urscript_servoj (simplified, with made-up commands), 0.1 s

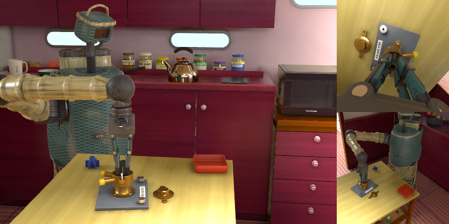R joints 113 24 79 79 111 93 -111, 836 -38 125, 0 0 -100, -27 -96 0, 19. Torso joints 400. Base. Camera 2112 -328 610, -92 32 -24, 33 94 0
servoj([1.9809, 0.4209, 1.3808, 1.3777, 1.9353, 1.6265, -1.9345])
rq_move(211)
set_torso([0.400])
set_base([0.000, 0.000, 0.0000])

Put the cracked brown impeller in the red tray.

servoj([1.9964, 0.4141, 1.3900, 1.3591, 1.9485, 1.6465, -1.9417])
rq_move(255)
set_base([0.000, 0.000, 0.0005])
